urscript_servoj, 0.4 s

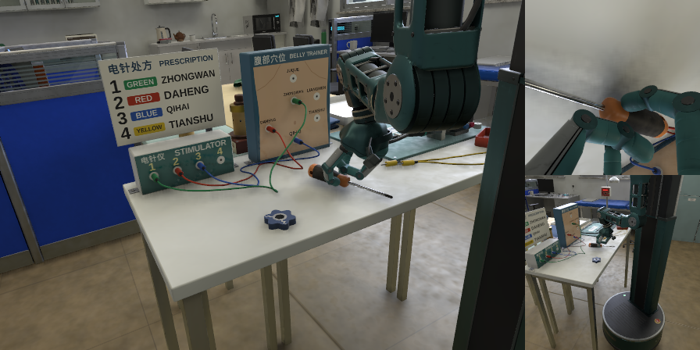R joints 80 -9 106 -13 -108 -53, 145 -254 10, 34 -20 -92, 79 -47 40, 29, tips 0 30 105, 17 10 140, -18 10 141. Torso joints 759. Base. Camera 231 481 348, 11 -92 -39, -99 -8 -7
servoj([1.4000, -0.1571, 1.8577, -0.2290, -1.8861, -0.9216])
rq_move(204)
set_thumb([0.000, 0.030, 0.105])
set_index([0.017, 0.010, 0.140])
set_middle([-0.018, 0.010, 0.141])
set_torso([0.759])
set_base([0.000, 0.000, 0.0000])

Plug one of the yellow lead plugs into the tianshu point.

servoj([1.4042, -0.1497, 1.8527, -0.2834, -1.8132, -1.2408])
rq_move(230)
set_index([0.007, 0.004, 0.134])
set_middle([-0.007, 0.004, 0.135])
set_base([0.000, 0.000, -0.0002])
